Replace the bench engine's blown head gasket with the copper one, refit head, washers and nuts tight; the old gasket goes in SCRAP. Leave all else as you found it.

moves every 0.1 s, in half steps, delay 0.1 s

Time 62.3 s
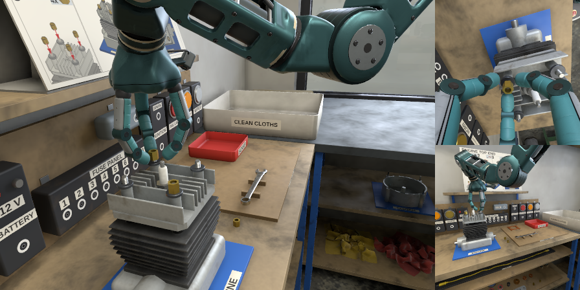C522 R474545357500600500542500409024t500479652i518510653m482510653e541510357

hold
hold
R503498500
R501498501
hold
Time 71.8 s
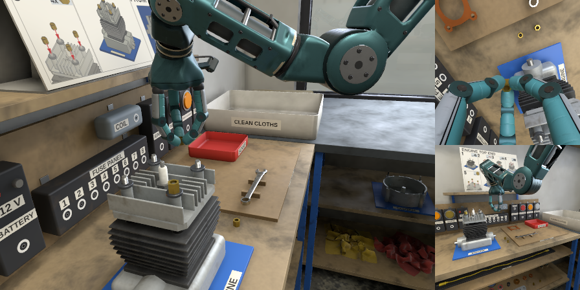C522 R482555387500600499527499404007t500487652i509505652m490506652e550518372

R509616523500514500500t500525485i471483476m529481475
R506618511501514501500t500527482i469481472m532480471
R503620506501514501500i469481472m532480471
R501606501501510501500i469481472m532480472
R500576500501506501500t500526483i469481472m532480472
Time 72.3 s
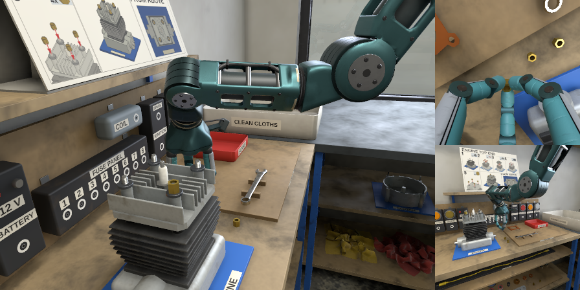C522 R484587391501600500515500401006t500488652i509505652m490506652e552519373

R499548499i469481472m532480471
R500528500i469481472m532479471
R500514500t500525485i471482475m530480474
R500504500t500519489i477486482m524484482
Rm523484482
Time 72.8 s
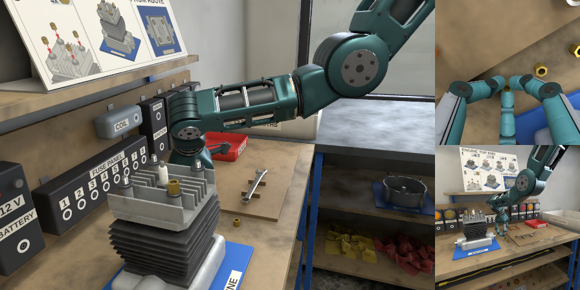C522 R484595391500600500514500401007t500488652i509505652m490506652e550518373

Rm523484482
Ri477486482m523484482
Rt500511494i486492491m514490491
Rt500501499i499499499m502499499
R500500500500498500500t500499500i501500500m499500500
Rt500499500i501501500m499501500
Rt500498500i501501500m499501500
Rt500498500i502501500m498501500
R500496500t500493500i507504500m494504500
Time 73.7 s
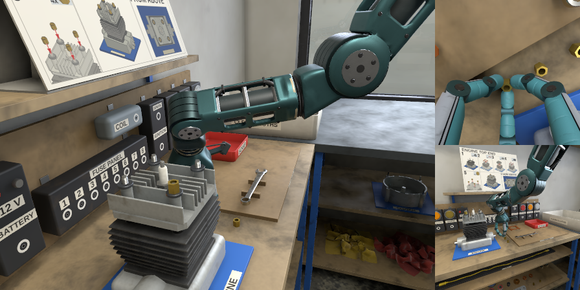C522 R484594391500600500515500401013t500484652i512507653m487507653e550518373

R500484500500502500500t500494500
R500464500500498500500t500497500i505503500
R501442499500488500500i502501500m498501500
R500420497500476500500
R499402496499464499500
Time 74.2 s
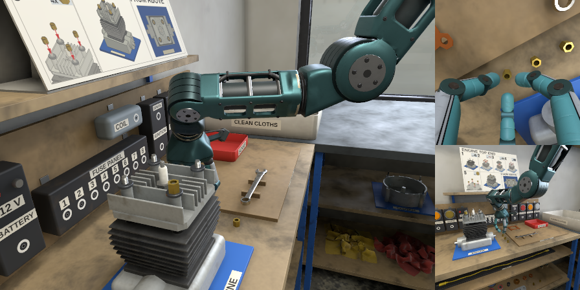C522 R483582390499600500524500403025t500480652i518510653m482510653e554521373

R499394493499458499500
R499392487500456500500t500499500
R497394477501456499500
R494398463501454499500
R493406448499454499500
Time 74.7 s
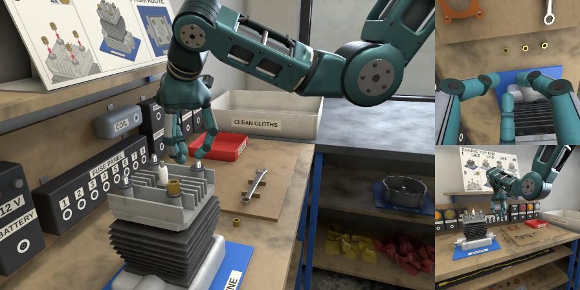C522 R483551384500600500564501423025t500479652i518510653m482510653e554521372

R493420431499456499500
R491436415500456500500
R495458405500456500500
R500478398499456499500
R505492393499456499500
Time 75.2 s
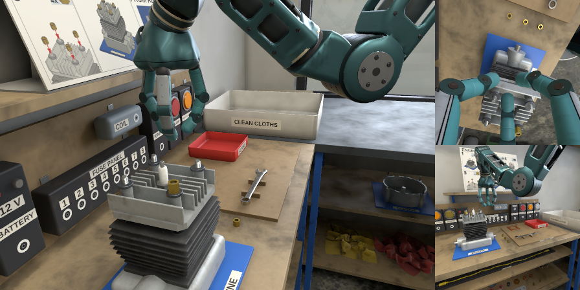C522 R481538359500600500590500456025t500479652i518510653m482510653e550518364

R510498391500456500500
R515500391499458501500
R517502404497462500500
R517510429499470499500
R511512458499480499500
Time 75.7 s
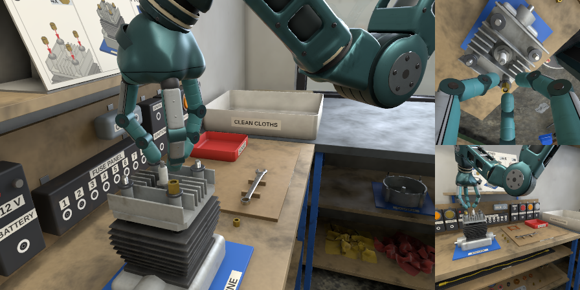C522 R484539336500600501599500487026t500479652i518510653m482510653e553518354

R506506483
R500500497499498501500
hold
hold
R500512500
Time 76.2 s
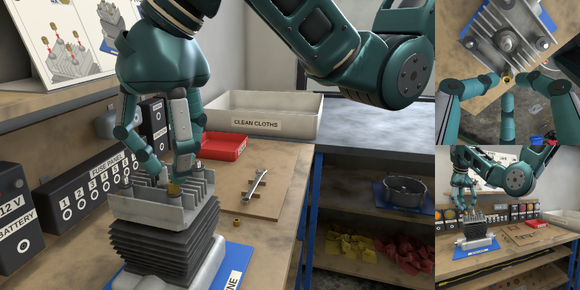C522 R485540333500600500600500491026t500479652i518510653m482510653e553518354

R500524500
R500526500
R501522504
R511514517
R520504525
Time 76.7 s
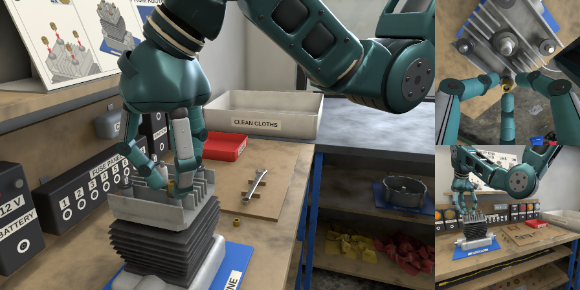C522 R486546335500600500600500491026t500479652i518510653m482510653e556520356

R524500504
R520500474
R503500460
R483500455t500504499
R469500466t500507498
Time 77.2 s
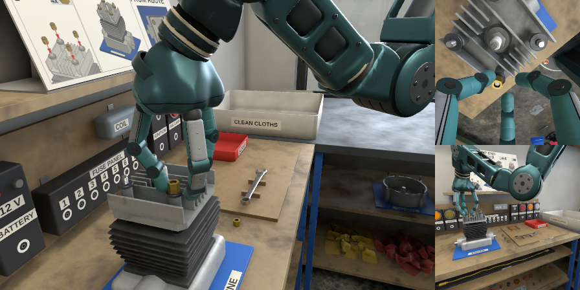C522 R487546331500600500600500491027t500476653i518510653m482510653e557520353

R460500492
R465498518t500501500
R469498540
R486500545i492495497
R511502540
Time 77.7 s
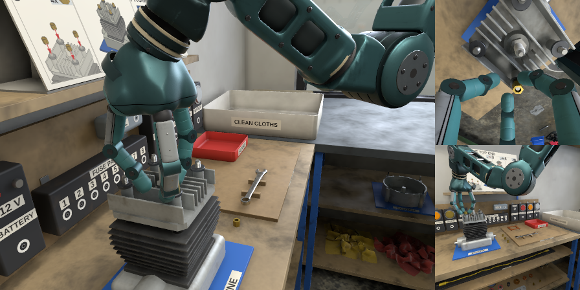C522 R481545335500600500600500491026t500480652i519511653m482511653e553518355

R535500521i499499500
R552502507m506497498
R547500490m508495497
R527498470
R500500460m501499500
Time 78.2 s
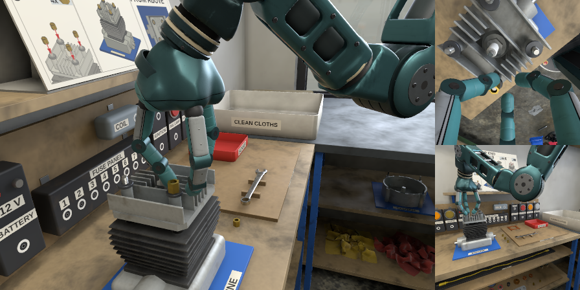C522 R490545335499600500600501490027t500476654i518510653m483510652e559521356

R480502452
R467502459t500506498
R462500485t500504498m499500500
R466496517t500501500
R469498543t500499500
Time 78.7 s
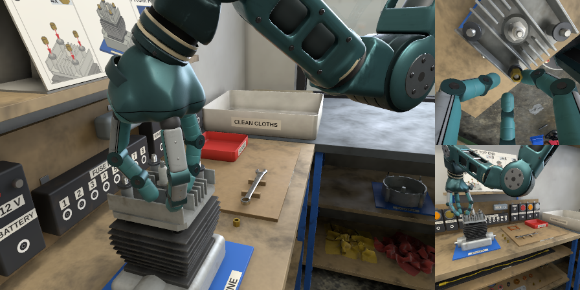C522 R483545329501600501600499491029t500480652i525514655m482510653e553517353

R485500550i491495497
R510504541
R534502520i499499499
R552502507
R549500490m508496497
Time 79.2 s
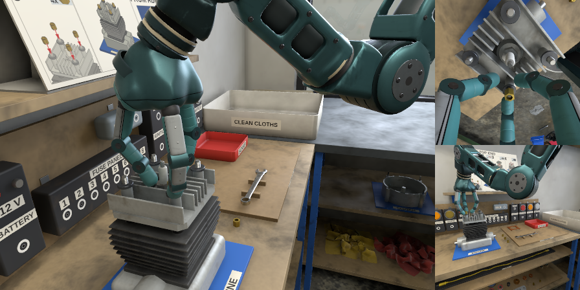C522 R486546336500600500600500491027t500479652i517510652m479512653e557521357

R528498472m504497498
R498502462m501499499
R479504453t500505499m500500501
R466502460t500507499
R462498485t500505499
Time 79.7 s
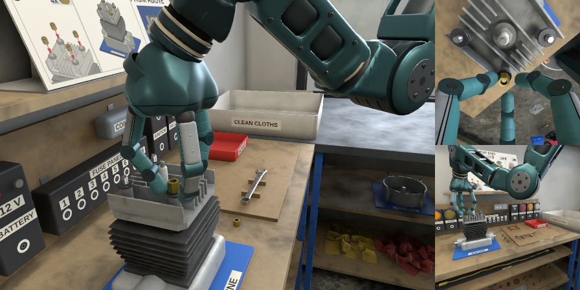C522 R485546329500600500600500491026t500479653i519511652m482510653e555519353

R466496517t500501500
R470496544t500499500
R485500550i491495498
R510504538i495497499
R534502520i499499500
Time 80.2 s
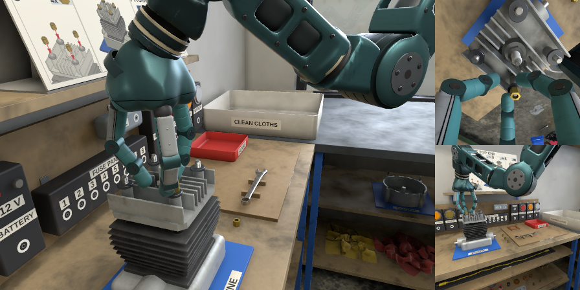C522 R481545336499600499600501491027t500479653i517510652m478513654e554519356

R552502507m504498498
R551500491i501501500m507496497
R530498473
R500502463m501499500
R479504453t500505498
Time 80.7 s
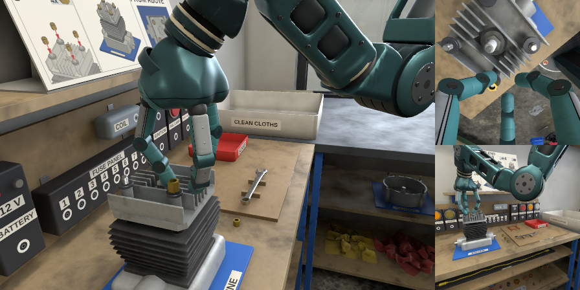C522 R489545334499600500599501490028t500474654i518510652m483510652e558521355

R466502458t500506497
R463498483t500505498
R466496517t500501500
R470498544t500499501i494496498
R485500550i491495497
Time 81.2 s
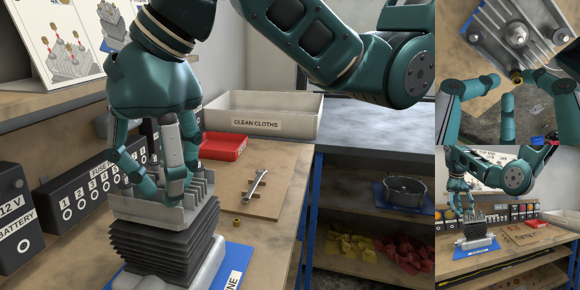C522 R481545334500600500600500491026t500480652i520511653m482510653e552517354

R509504540
R534502520i499499500
R552502507m505497498
R549500490m508496497
R530496473
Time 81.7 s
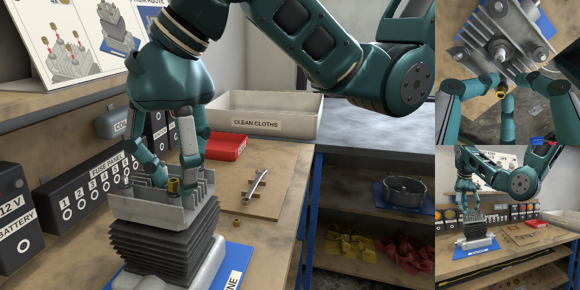C522 R489545336499600500600501491025t500479653i517510652m482511653e558521356

R500500463i501500500m501500500
R479504453t500505498
R465502459t500507498
R462498485
R466496517t500501500
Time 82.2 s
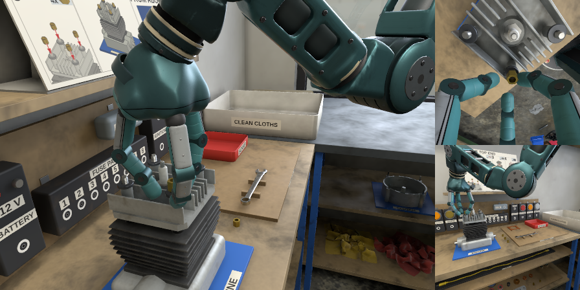C522 R483545329501600501600499491030t500480652i525514655m482510653e554518352

R472498543t500499500i493496498
R486500548i491495497
R511504540
R534502520i499499500
R552502507i501500500
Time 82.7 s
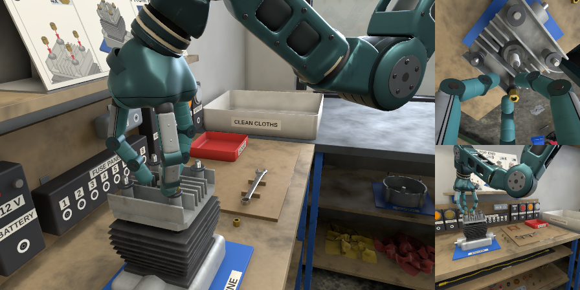C522 R484545337500600500600500491028t500479652i517510652m477513654e555520357

R547498490m508495497
R528498472m504498498
R500502463m501500499
R479504453m499500500
R467502459t500506498
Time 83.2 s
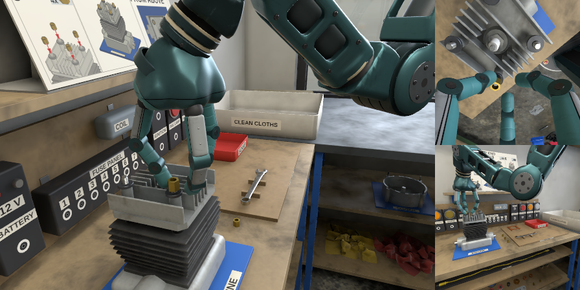C522 R486545330500600500600500491026t500478653i518510652m483510652e557520353

R462498485t500505499
R466496517t500501500
R469498543
R485500550i491495497
R510504541t500499500
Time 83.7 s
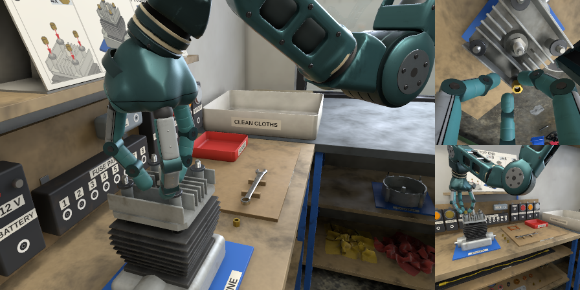C522 R481544335500600500600500491026t500480652i519511652m482510652e552518355

R534502520i499499500
R551502506m505497499
R531500491m508495498
R497498477
R483500480m501499499
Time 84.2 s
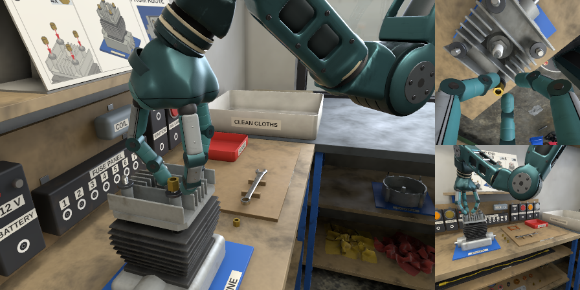C522 R486544335499600500600501491024t500479652i517510652m483510652e556520355

hold
Rm499501500
hold
hold
hold
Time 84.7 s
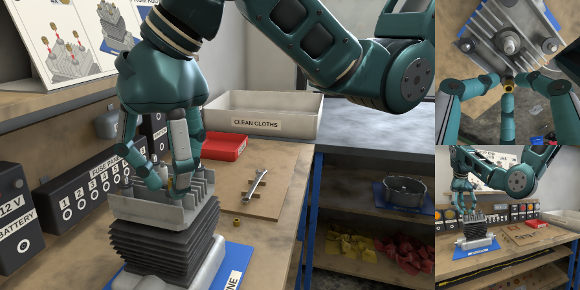C522 R485545333500600500600500491025t500479652i517510652m482510652e555519355

R499498504
hold
hold
hold
hold
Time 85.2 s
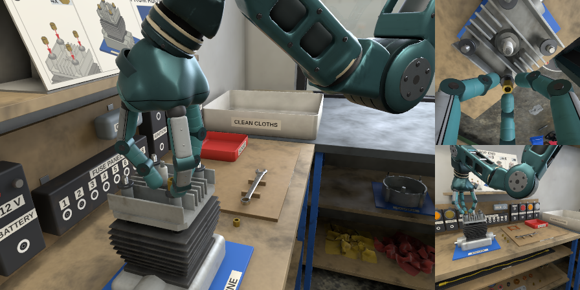C522 R485544333500600500600500491025t500479652i518510652m482510652e555519355

hold
R513500518
R521500527
R525500506
R520500474
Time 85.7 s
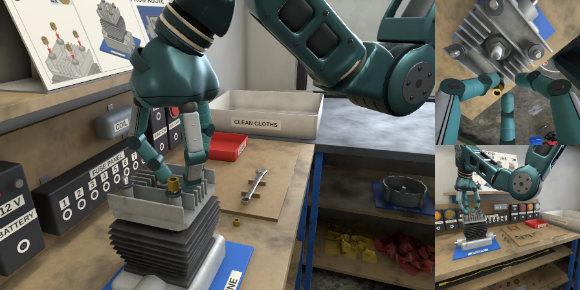C522 R488544336500600500600500491025t500479652i518510652m482510652e558521356

R503500460
R483500455
R469502463t500507498
R460500489
R465498518t500501500
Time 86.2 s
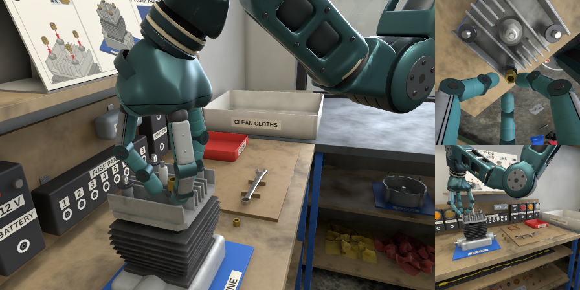C522 R484545329501600500600499491027t500480652i522512653m482510652e554518352

R470498541
R487502547i493496497
R511502540i496498499
R535500521i499500500
R554504508m506497498
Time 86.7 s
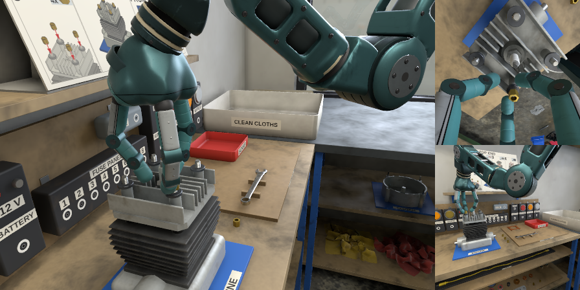C522 R485545337500600500600500491029t500480652i517510652m476514654e555520357

R547500490m509495497
R528496472m505497499
R500500460m501499500
R479502453
R466502458t500505498
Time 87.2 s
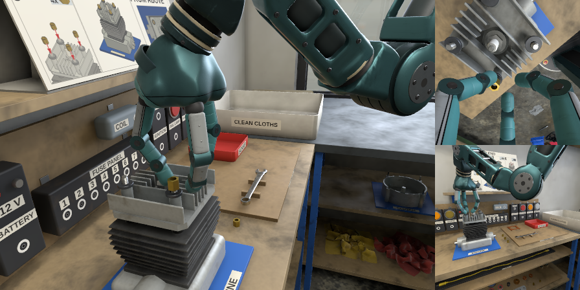C522 R487544332500600500600500490026t500476654i518510652m483510652e557520354

R463500483t500505498
R468496516t500501500
R472498543
R487502550i492495497
R510504541t500499500i496498498
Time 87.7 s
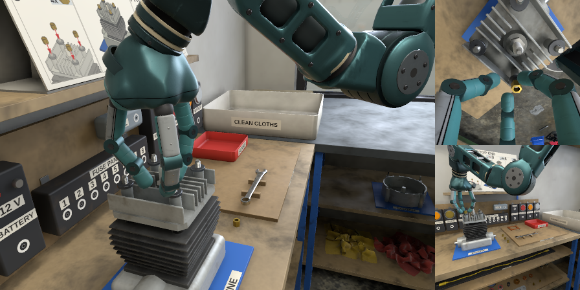C522 R481544335500600499600500491026t500480653i519511653m481511653e553518355

R533500521i499499500m501500500
R552502507m506497498
R548500491m509495497
R530498473
R498500462m501499500
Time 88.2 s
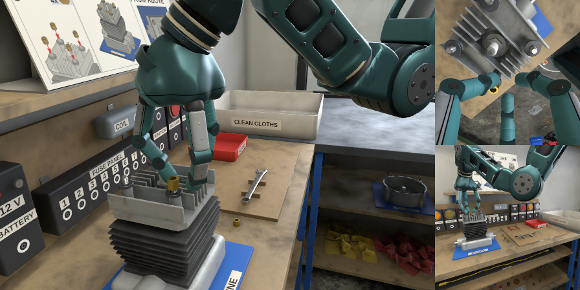C522 R490544335499600500599501490027t500475654i518510653m483510652e558521356

R479502453t500504499
R466502458t500506499m499501501
R462500485t500504499
R468498518
R472498543t500499500i495497498
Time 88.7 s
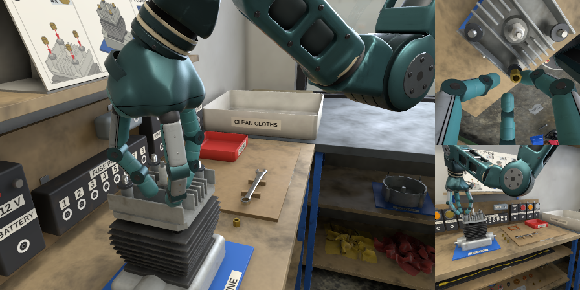C522 R482544331500600500600500491027t500480652i522513654m482510653e553517353

R489500548t500499500i493496497
R511502540
R534502520i499500500
R551504508m506497498
R530500493m509495496
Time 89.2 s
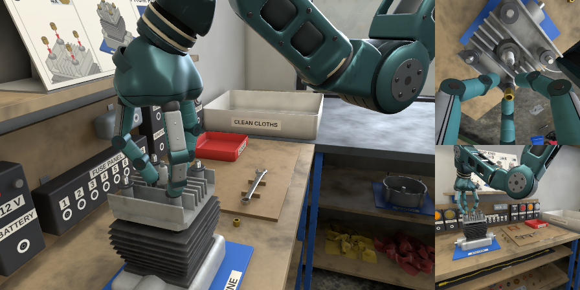C522 R487544337500600500600500491026t500479653i518510652m480511653e557521357

R496496479
R483500480m501499500
Rm499500501
hold
hold
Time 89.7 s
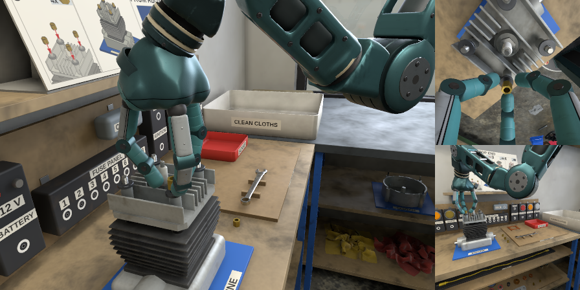C522 R484545333500600500600500491025t500479653i518510653m482510653e555519355

hold
hold
R499498501500492500500t500505500i495497500m505497500
R496500499500484500500
R497500497500480500500t500505500
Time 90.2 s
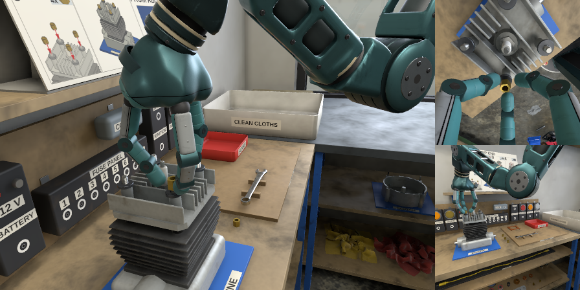C522 R485544334500600500600500499016t500483653i514508653m486508653e555519355

R500500500500480500500t500505500i495497500m505497500
Rt500505500i495497500m505497500
Rt500505500i495497500m501499500
R501500501t500501499i498499499m503499498
Rt500512493i486492491m516491490
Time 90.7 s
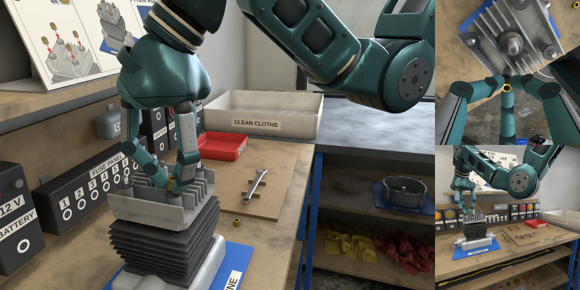C522 R485544334500600500600500506010t500487654i510506654m487507654e555520356

Rt500521487i475486481m528484480
hold
hold
Rm525485482
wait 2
R501496501
R501494501
Rt500521488i475486481m527484480
R501490501t500524485i472484477m529482476
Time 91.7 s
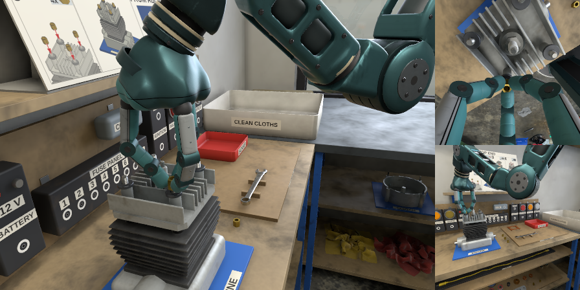C522 R485544333500600500600500505007t500488652i509505652m489506652e555520356

R501478501t500526483i469482474m532481473
R501474501t500521488i475485481m526484480
R500482500t500519489i477486483m525485482
Rm525485482
Rm525485482
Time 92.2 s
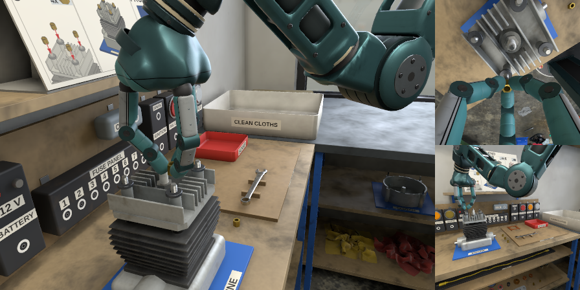C522 R485539334500600500600500505007t500488652i509505652m489506652e554519355

hold
hold
hold
R499502499
hold
hold
